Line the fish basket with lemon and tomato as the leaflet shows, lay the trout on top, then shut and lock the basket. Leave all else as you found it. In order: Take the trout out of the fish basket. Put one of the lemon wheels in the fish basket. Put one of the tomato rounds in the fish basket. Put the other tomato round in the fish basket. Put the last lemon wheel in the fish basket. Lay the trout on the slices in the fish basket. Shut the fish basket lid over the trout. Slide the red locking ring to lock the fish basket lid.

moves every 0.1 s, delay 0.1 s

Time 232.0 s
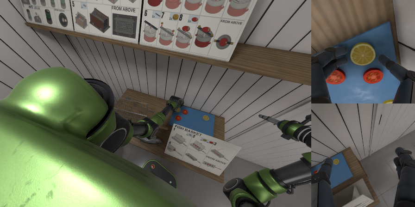C556 R651625303549574546569500427126t500425646i512574647m488574647e587648233 L553726391507600506576491565060t500539638i512462639m488462639e486650309

L499507499t500490495i500510495m500511495
L499505499t500503500i500497500m500497500
Lt500500499i500498501m500499501
Lt500499500
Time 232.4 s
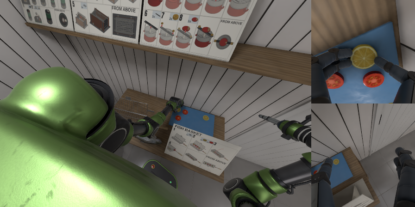C556 R651625303549574546569500427126t500425646i512574647m488574647e587648233 L553729391507600506576491565041t500530630i512472631m488471631e486649310

Lt500493497i500506497m500507497
Lt500492497i500507497
Li500507497m500508497
Lt500492497
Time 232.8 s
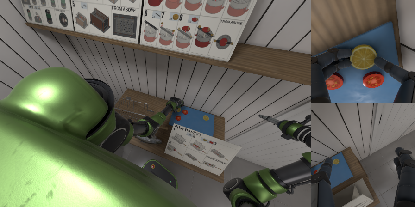C556 R651625303549574546569500427126t500425646i512574647m488574647e587648233 L553729392507600506576490565041t500529629i512471631m488471631e486649310

L497500498
L496489497501501500500
L493475496503501500500
L485456494509502499500
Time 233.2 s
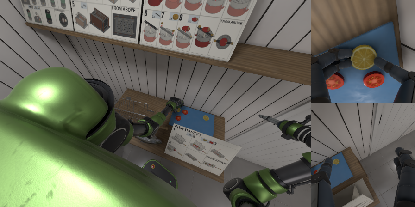C556 R651625303549574546569500427126t500425646i512574647m488574647e587648233 L553728391507600506576490564040t500529629i512472631m488472631e486649310

L476443491515502498500
L465438486519503498500
L457438483520504498500
L450441482520504499500
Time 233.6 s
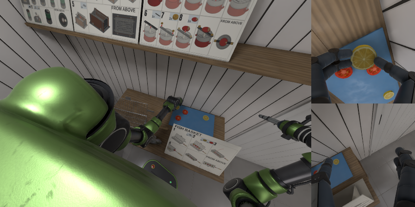C556 R650625303549574546569500427126t500425646i512574647m488574647e587648233 L546712389509597521577480560040t500529629i512472630m488472631e478655299

L446446481518504499500
L441452481516504500500
L438457480515504500500
L434462480513504501500
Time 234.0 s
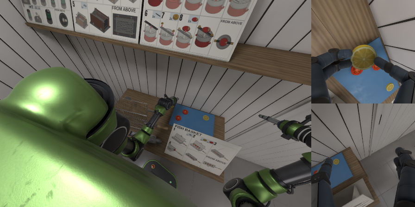C556 R651625303549574546569500427126t500425646i512574647m488574647e587648233 L530696384512592538579468552040t500529629i512473630m488472631e465659282

L431467480511504502500
L428472480509504502500
L427477480507503502500
L426483481506503503500
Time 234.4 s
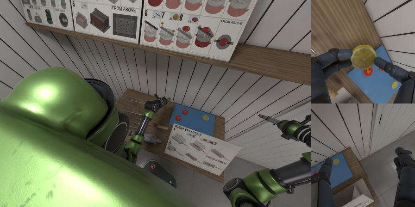C556 R651625303549574546569500427126t500425646i512574647m488574647e587648234 L510686378512587548582464544040t500529629i512472630m488472631e457659267

L426487482504503503500
L425492483502504503500
L424495484501504504500
L424499485499504504500
